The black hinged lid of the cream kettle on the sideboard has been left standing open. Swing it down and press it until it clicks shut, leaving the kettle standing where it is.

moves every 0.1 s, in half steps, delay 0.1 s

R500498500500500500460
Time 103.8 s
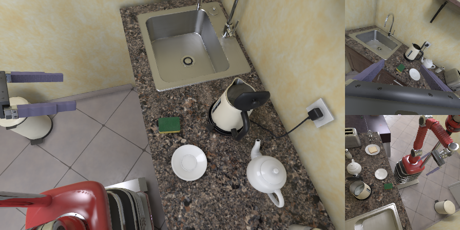C566 R430621324579550535553471420128

R516500499502502500460
R542502495502502502460
R574502492504504502500
R596504491506506504500
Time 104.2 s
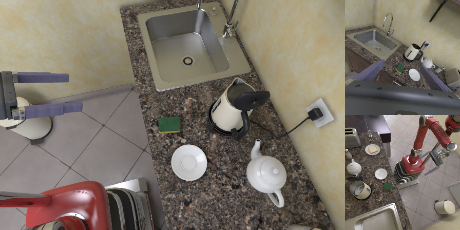C566 R438622324580550534552473419121

R606506490506506504460
R610506490506506504460
R610506490506506502460
R612508491506506502460
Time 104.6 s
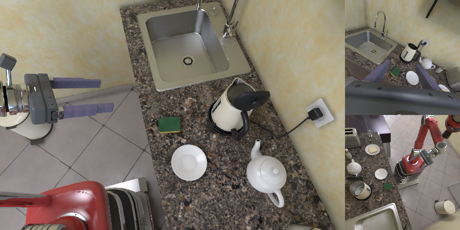C566 R460624322580551533549478415085

R610508492506506502460
R610508492506508504460
R610508492508508503460
R612510493508506501460
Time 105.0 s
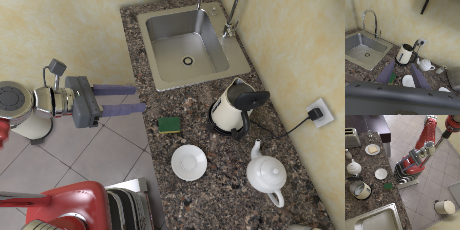C566 R483626320580552531545484412049

R612510495506506502460
R610512496506506502460
R610512496506508502500
R610512496506508502500
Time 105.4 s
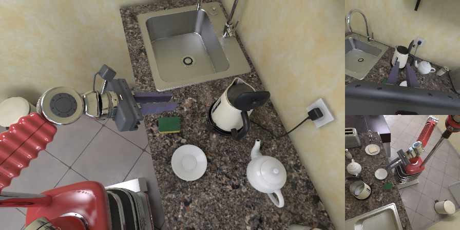C566 R506629320580552530541488410013

R610512498506506504500
R610512500506506504500
R610514500508508501500
R610516502508508501500
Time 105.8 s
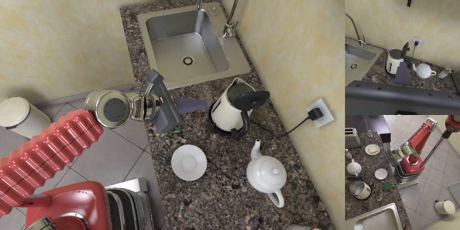C566 R529632319580553529537494407000

R610514502506506502500
R611516504506506502500
R594514503506506502500
R572512502504506502500
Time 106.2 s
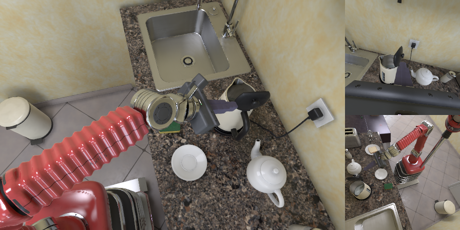C566 R551636320580553527533499406000

R544504503
hold
hold
R498498500
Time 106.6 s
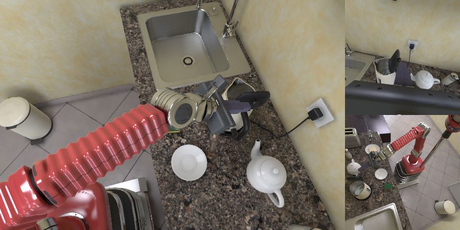C566 R556636320580553527532500405000

hold
hold
R498496500
hold
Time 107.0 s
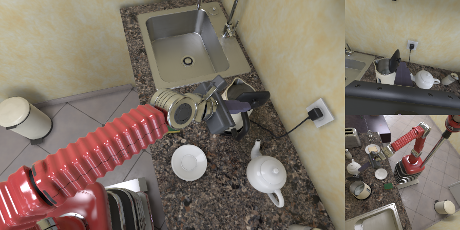C566 R556636320580553527532500405000

hold
hold
R508500523
R516502547
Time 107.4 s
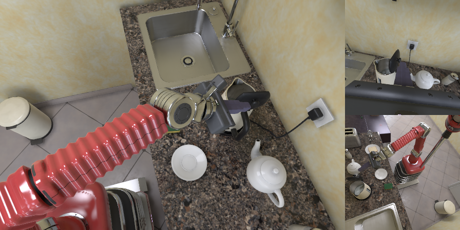C566 R557636322580553527532500405000

R515510569
R510514577
R502526584
R498536580
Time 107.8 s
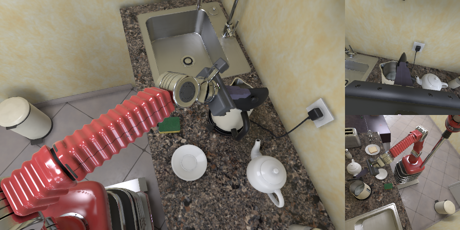C566 R559640338580554526531499405000

R493548571
R494560559
R495562540
R496558526
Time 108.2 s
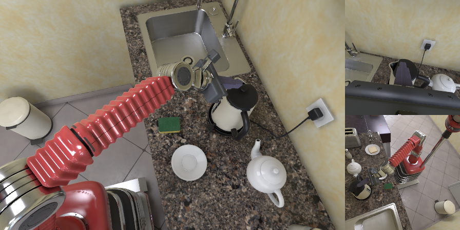C566 R558652350580553526531499405000

R499548512
R500542506
R500532502
R500530500
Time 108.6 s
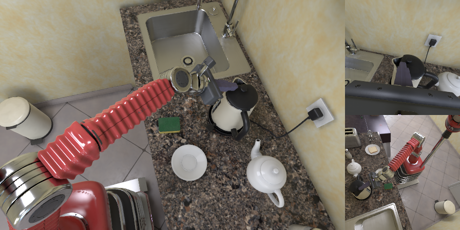C566 R558659352581552527532500405000

R502528498
R504528498498500504500
hold
R504528496
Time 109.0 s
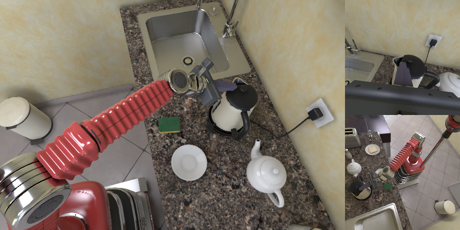C566 R558659352581551528532501405000

R502522496
R502502496
R500476496496500504540
R487452493498500504540
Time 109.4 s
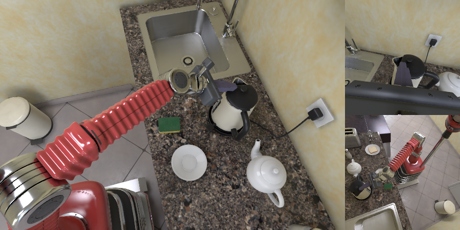C566 R558658352581553527532500405000

R469436488500500502540
R453440486500500500540
R442446482500500500540
R436452479500500500540
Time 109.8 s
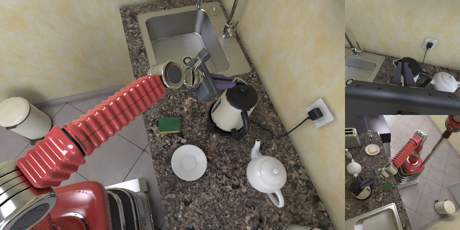C566 R549647349580553527532500405017

R436458479500500500540
R444466480500502500540
R455476485500502502540
R473488492500500502540
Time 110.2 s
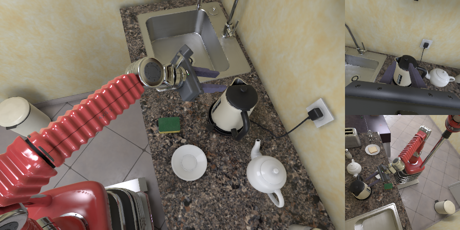C566 R538640345581553527532500405053

R492494497500500500540
R500500498498500500540
R500498500498500500540
R500498500500500500540
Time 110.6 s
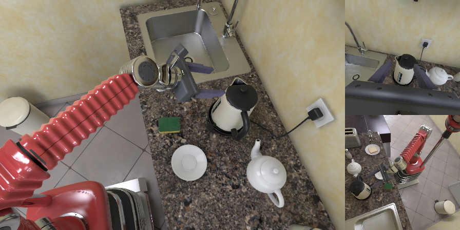C566 R537639345580553527532500405089

R500498500500500500539
hold
hold
hold
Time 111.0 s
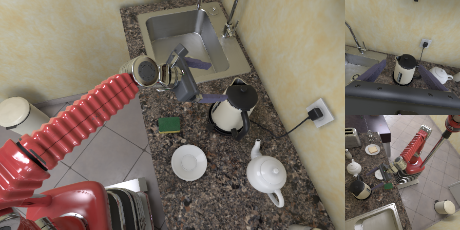C566 R537639345580553527532500405125

hold
hold
hold
hold
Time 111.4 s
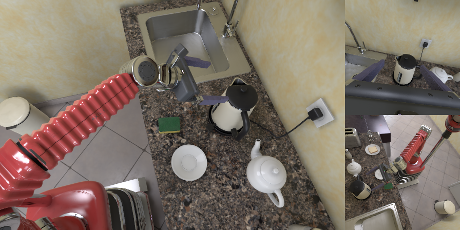C566 R537639345580553527532500405128

hold
hold
hold
hold
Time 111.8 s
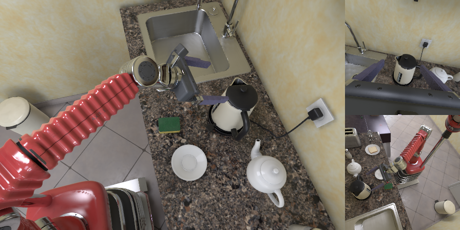C566 R537639345580553527532500405128

hold
hold
hold
hold
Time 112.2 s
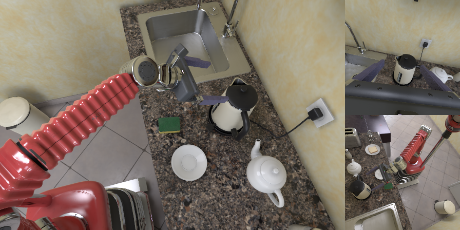C566 R537639345580553527532500405128

hold
hold
hold
hold
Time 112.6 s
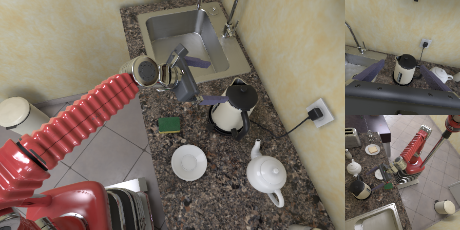C566 R537639345580553527532500405128

done
